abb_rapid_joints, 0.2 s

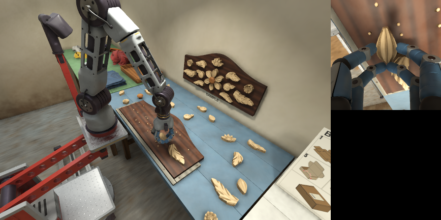R joints 55 15 134 0 30 -35, 518 -310 74, 0 -1 -100, 94 -34 1, 30, tips 19 -21 147, 18 25 147, -18 8 143, -18 -7 142. Torso joints 348. Base. Camera 203 -753 669, 47 64 -60, 81 -58 1
MoveAbsJ [55.1,15.0,134.2,-0.4,30.2,-34.8], vmax, fine, tool0;
g_MoveTo 29.8;
Set_thumb [18.9,-21.3,147.1];
Set_index [18.4,24.5,147.1];
Set_middle [-18.4,8.0,142.7];
Set_ring [-18.4,-6.6,142.4];
Set_torso [348.4];
Set_base [0.0,0.0,0.0];

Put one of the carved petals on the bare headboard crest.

MoveAbsJ [48.9,11.7,139.8,0.3,28.3,-21.5], vmax, fine, tool0;
g_MoveTo 14.9;
Set_thumb [18.9,-9.4,143.0];
Set_index [18.4,6.9,142.0];
Set_middle [-18.4,6.3,141.7];
Set_ring [-18.4,-5.3,141.9];
Set_base [0.0,-0.1,0.0];
